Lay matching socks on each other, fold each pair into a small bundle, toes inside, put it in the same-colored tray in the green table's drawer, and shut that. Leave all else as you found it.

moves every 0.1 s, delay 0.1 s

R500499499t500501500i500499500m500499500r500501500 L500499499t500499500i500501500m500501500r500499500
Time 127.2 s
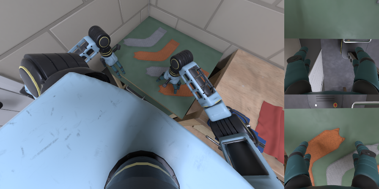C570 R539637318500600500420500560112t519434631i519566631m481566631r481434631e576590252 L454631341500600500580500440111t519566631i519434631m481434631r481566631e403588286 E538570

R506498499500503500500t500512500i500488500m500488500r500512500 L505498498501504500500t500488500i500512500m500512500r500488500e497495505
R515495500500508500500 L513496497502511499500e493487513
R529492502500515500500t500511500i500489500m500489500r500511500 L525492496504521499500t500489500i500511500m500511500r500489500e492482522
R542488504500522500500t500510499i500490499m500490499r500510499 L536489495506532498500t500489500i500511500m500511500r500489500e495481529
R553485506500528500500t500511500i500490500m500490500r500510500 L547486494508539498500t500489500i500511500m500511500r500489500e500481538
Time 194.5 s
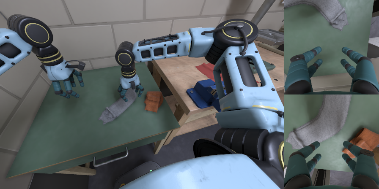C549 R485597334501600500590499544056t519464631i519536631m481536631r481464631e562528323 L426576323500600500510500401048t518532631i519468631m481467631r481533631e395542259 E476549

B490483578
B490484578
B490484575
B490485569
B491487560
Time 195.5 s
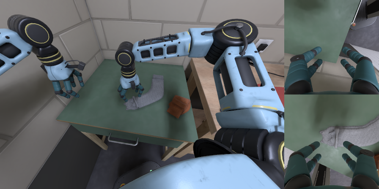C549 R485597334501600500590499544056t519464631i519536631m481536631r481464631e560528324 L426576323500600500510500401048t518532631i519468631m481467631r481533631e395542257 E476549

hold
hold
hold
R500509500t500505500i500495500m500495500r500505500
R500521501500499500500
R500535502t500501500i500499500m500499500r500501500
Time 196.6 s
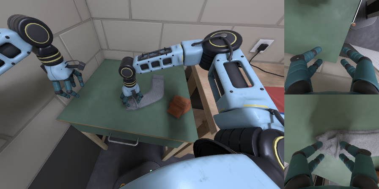C549 R485613336500600500589500545038t519472630i519526630m481526630r481474630e558535326 L426576323499600500510500401048t518532631i519468631m481467631r481533631e395542256 E476549

R501513500i500506501
R501508499m500503500
R500505499
hold
hold
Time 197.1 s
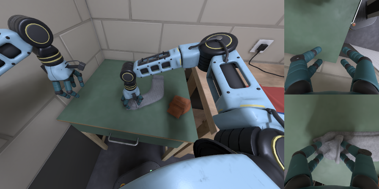C549 R485617336500600500589500545045t519469631i519530631m481530631r481469631e557537327 L426576323499600500510500401048t518532631i519468631m481467631r481533631e395542257 E476549

Rm500501500
Ri500502500
hold
Rt500505500i500496500m500496500r500505500
R502502500
R503502500t500505500i500495500r500505500
R504502501t500506500i500495500m500496500r500505500
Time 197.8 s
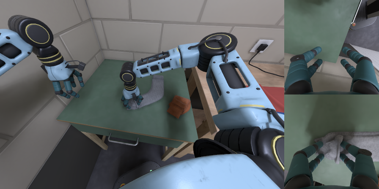C549 R485617336500600500589499545040t519473631i519529631m481529631r481473631e556537327 L426576323499600500510500401048t518532631i519468631m481467631r481533631e395542257 E476549

Rt500506500m500496500r500505500
R504502501t500506500i500496501m500496501r500505500
Rt500506500i500501501m500501501r500505500
R504502501t500506500r500505500
R504502501t500506500i500503500m500503500r500505500
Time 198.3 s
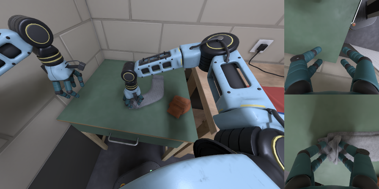C549 R486617337500600500589500545027t519481631i519525631m481525631r481479631e558537327 L426576324499600500510500401048t518532631i519468631m481467631r481533631e395542257 E476549

R504502501t500506500r500505500
R505502501t500506500r500505500
R505502501t500506500r500505500
R505502501t500506500r500505500
R505501501t500506500r500505500
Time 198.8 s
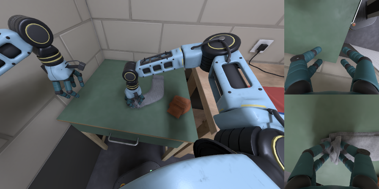C549 R487617337500600500589500545019t519490632i519525630m481525630r481486631e559537327 L426576323500600500510500401048t518532631i519468631m481467631r481533631e395542257 E476549

R505501501t500506500r500505500
R505502501t500506500r500505500
R504502501t500506500r500505500
R504502501r500505500
R504502502r500505500
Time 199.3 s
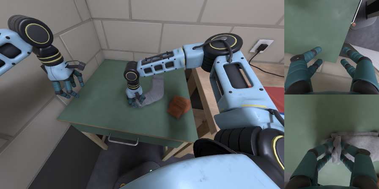C549 R488617338500600500589500545011t519498632i519525630m481526630r481493631e560537327 L426576323500600500510500401048t518532631i519468631m481467631r481533631e395542257 E476549

R505502502r500506500
Rt500501499i500500501m500500501r500502500
R504502501t500512493i500482495m500483495r500517490
R503501500500499500500t500522485i500466485m500466486r500530477
R503497501499499501500t500527479i500457475m500457475r500537466
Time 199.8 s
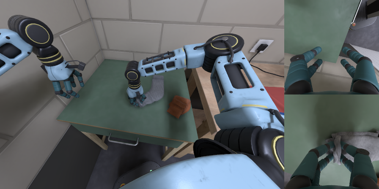C549 R490617339500600500589500545002t519503630i519521630m481522630r481501629e561537327 L426576323500600500510500401048t518532631i519468631m481467631r481533631e395542257 E476549

R504491502498498502500t500524480r500534468
R507483504497497503500i500460476m500461477
R511475506496496504500
R518469511495494505500t500524481
R525466517493491507500
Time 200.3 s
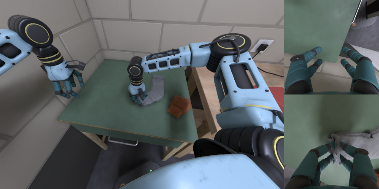C549 R492612340497600497588504548000t519503629i519520629m481519629r481502629e565537326 L426576323500600500510500401048t518532631i519468631m481467631r481533631e395542256 E476549

R532469523491489509500
R538474528490487511500e534506489
R542484531489486512500
R544493532490485513500
R543504531490485514500
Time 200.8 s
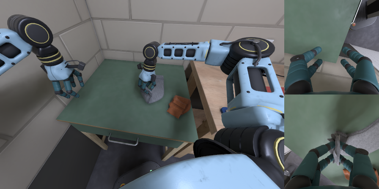C549 R504602350486598484578521559000t519503629i519520629m481519629r481502629e577538322 L426576323499600500510500401048t518532631i519468631m481467631r481533631e395542256 E476549

R541512529491485514500
R535518525492487512500
R528521520494490510500
R521520514496493507500
R514518510498495506500
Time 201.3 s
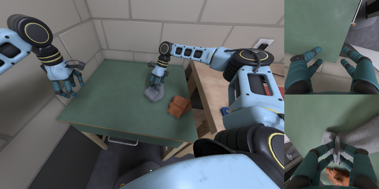C549 R518607360474591469562540568000t519503629i519520629m481519629r481502629e583545321 L426576323499600500510500401048t518532631i519468631m481467631r481533631e395541256 E476549

R509512506
R504506502500498502500
hold
R500500499
hold
hold
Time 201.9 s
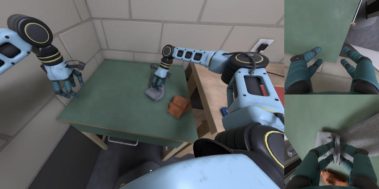C549 R521611362472590467557544569000t519503629i519520629m481519629r481502629e583548321 L426576323499600500510500401048t518532631i519468631m481467631r481533631e395542256 E476549

hold
hold
R499499499
R498499499
hold
hold
R499499499
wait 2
Rt500520485i500465480m500466481r500529474
Rt500498497i500483494m500484494r500506493
Rt500476502i500507501m500508501r500475502
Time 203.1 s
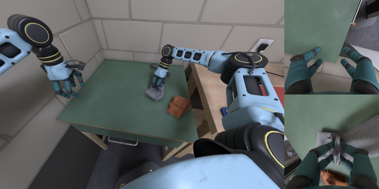C549 R520611362472590467557544569000t519503629i519520629m481519629r481502629e583548321 L426576323499600500510500401048t518532631i519468631m481467631r481533631e395542256 E476549

Rt499465502i500517502m500517502r500464502
Rt499463501i500523502m500522502r500461501
Rt500478500i500516501m500515501r500476500
Rt500492500i500506500m500506500r500491500
hold
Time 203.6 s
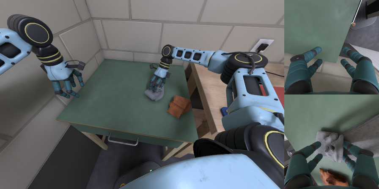C549 R520611362472590467557544569055t518464631i519535631m481535631r481464631e583548321 L426576323499600500510500401048t518532631i519468631m481467631r481533631e395542256 E476549

R500496499t500501500
R501490500t500501500r500501500
R503480504
R505470509e493488503
R507467517502497499500
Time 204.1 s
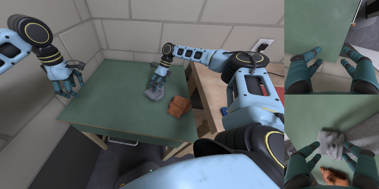C549 R520608363472590467557544569056t519464631i519537631m481537631r481463631e583547321 L426576323499600500510500401048t518532631i519468631m481467631r481533631e395542256 E476549

R508472526506491497500
R508481534511484495500
R508489539516479493500
R509495544519476491500
R510497548520474490500
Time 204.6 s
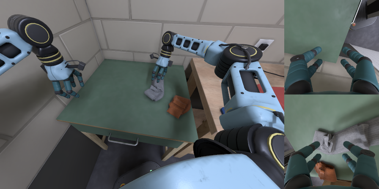C549 R524600375481594473547533582056t519464631i519537631m481537631r481464631e576543324 L426576323499600500510500401048t518532631i519468631m481467631r481533631e395542256 E476549

R510499549520474490500
R510500548519475491500
R509501542517478492500
R507500534514482494500
R505500524510487495500
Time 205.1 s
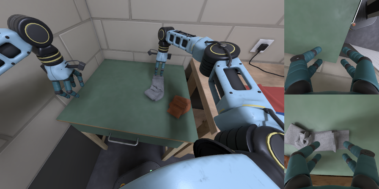C549 R528600393496600492520508598056t519464631i519536631m481537631r481464631e563543327 L426576323499600500510500401048t518532631i519468631m481467631r481533631e395542256 E476549

R503500514507493497500
hold
hold
hold
hold
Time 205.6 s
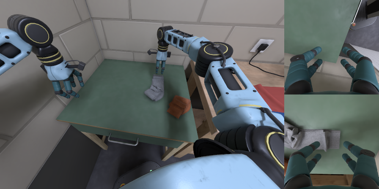C549 R529600399500600499512501599056t519464631i519536631m481537631r481464631e558543328 L426576323499600500510500401048t518532631i519468631m481467631r481533631e395542256 E476549

hold
R500507498t500505500i500495500m500495500r500505500
R500516497
R500528496t500501500i500499500m500499500r500501500
R500536496500501500500t500507498i500488498m500488498r500512498e500512500
R500536496t500501500i500499500m500499500r500501500
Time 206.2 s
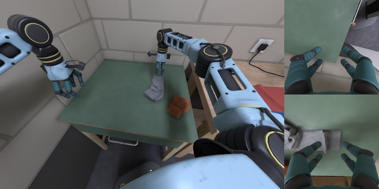C549 R529604399500600500512500599049t519468631i519533631m481533631r481467631e559545328 L426576323499600500510500401048t518532631i519468631m481467631r481533631e395542256 E476549

R500530496501501500500t500508498i500489498m500489498r500511498
R500522497t500498501i500503501m500503501r500497501
R501516497
R500511498
R500508498
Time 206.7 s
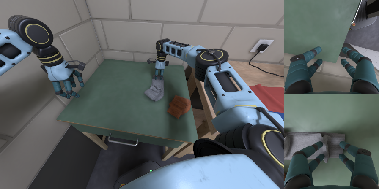C549 R529615398500600500513500599041t519471631i519528631m481528631r481472631e560549328 L426576323499600500510500401048t518532631i519468631m481467631r481533631e395542256 E476549

hold
hold
Rr500498500
hold
Rt500499500
hold
